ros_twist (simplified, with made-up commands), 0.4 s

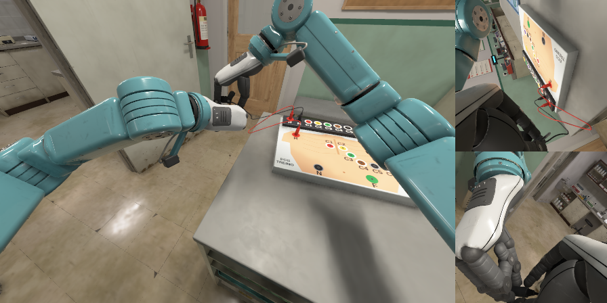R 568 -4 191, -1 5 -100, 4 100 5, 9, tips 15 30 124, 15 64 126, 7 43 74. L 550 -2 177, 87 0 -50, 0 100 0, 0, tips 15 -36 124, 16 -58 126, 7 -45 62. Base. Head 0 43. Camera 203 0 388, 73 0 -68, 0 -100 0

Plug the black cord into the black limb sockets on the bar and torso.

right_twist: {linear: {x: 0.000, y: 0.000, z: 0.000}, angular: {x: 0.00, y: 0.00, z: 0.00}}
right_gripper: {position: 0.000}
right_thumb: {thumb_x: 0.000, thumb_y: 0.006, thumb_z: 0.000}
right_index: {index_x: 0.003, index_y: -0.014, index_z: 0.000}
right_middle: {middle_x: 0.000, middle_y: 0.000, middle_z: 0.000}
left_twist: {linear: {x: 0.000, y: 0.000, z: 0.000}, angular: {x: 0.00, y: 0.00, z: 0.00}}
left_gripper: {position: 0.000}
left_thumb: {thumb_x: 0.000, thumb_y: 0.000, thumb_z: 0.000}
left_index: {index_x: 0.000, index_y: 0.000, index_z: 0.000}
left_middle: {middle_x: 0.000, middle_y: 0.000, middle_z: 0.000}
cmd_vel: {linear: {x: 0.000, y: 0.000}, angular: {z: 0.000}}
head: {pan: 0.00, tilt: 0.00}
